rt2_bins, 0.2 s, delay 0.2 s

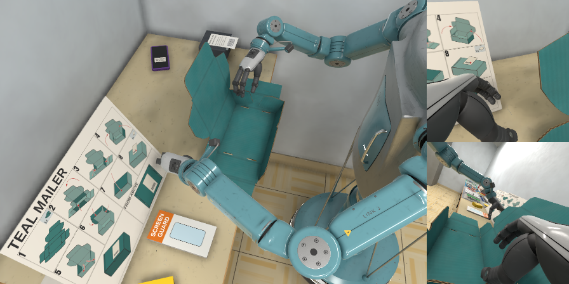R 516 -125 888, -3 44 -90, 49 79 37, 50, tips 15 15 124, 21 79 125, 4 79 125. L 650 173 847, 0 -59 -81, -100 -1 0, 64, tips 15 -8 124, 21 -86 125, 4 -86 125. Base. Camera 427 672 1630, 15 -60 -79, -97 -25 0

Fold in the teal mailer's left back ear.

0 124 141 108 98 105 157 123 128 128 128 128 128 128 128 128 128 128 128 128 128 128 128 85 128 128 128 128 128 128 128 128 128 128 128 128
